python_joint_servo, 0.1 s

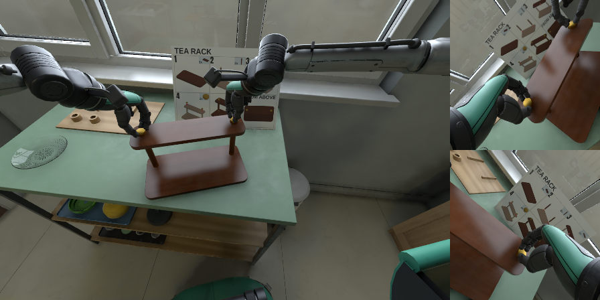R joints 117 50 -111 114 65 -60 65, 534 -133 179, 1 1 -100, 99 12 1, 9, tips 16 37 122, 23 59 124, 6 63 125, -10 43 56, -22 42 51. L joints 111 55 -106 112 76 -51 34, 527 131 174, 1 0 -100, -87 49 -1, 16, tips 13 -32 123, 23 -63 125, 6 -63 125, -10 -43 56, -22 -42 51. Torso joints 245. Base. Head -11 41. Camera 134 -16 495, 65 -15 -74, -20 -98 2
right.servo_j([2.037, 0.878, -1.932, 1.982, 1.141, -1.052, 1.143])
right.gripper.move(0.009)
right.move_thumb(0.016, 0.037, 0.122)
right.move_index(0.023, 0.059, 0.124)
right.move_middle(0.006, 0.063, 0.125)
right.move_ring(-0.010, 0.043, 0.056)
right.move_little(-0.022, 0.042, 0.051)
left.servo_j([1.943, 0.967, -1.842, 1.952, 1.325, -0.888, 0.587])
left.gripper.move(0.016)
left.move_thumb(0.013, -0.032, 0.123)
left.move_index(0.023, -0.063, 0.125)
left.move_middle(0.006, -0.063, 0.125)
left.move_ring(-0.010, -0.043, 0.056)
left.move_little(-0.022, -0.042, 0.051)
torso.move(0.245)
base.move(0.000, 0.000, 0.000)
head.move(-0.200, 0.720)

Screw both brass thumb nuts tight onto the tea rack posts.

right.servo_j([2.033, 0.880, -1.935, 1.982, 1.136, -1.046, 1.140])
right.gripper.move(0.000)
right.move_thumb(0.017, 0.055, 0.115)
right.move_index(0.022, 0.050, 0.121)
right.move_middle(0.005, 0.050, 0.120)
right.move_ring(-0.011, 0.042, 0.056)
right.move_little(-0.021, 0.042, 0.050)
left.servo_j([1.928, 0.973, -1.828, 1.923, 1.411, -0.857, 0.425])
left.gripper.move(0.001)
left.move_thumb(0.013, -0.053, 0.116)
left.move_index(0.021, -0.052, 0.121)
left.move_middle(0.005, -0.052, 0.120)
left.move_ring(-0.010, -0.043, 0.055)
left.move_little(-0.021, -0.042, 0.051)
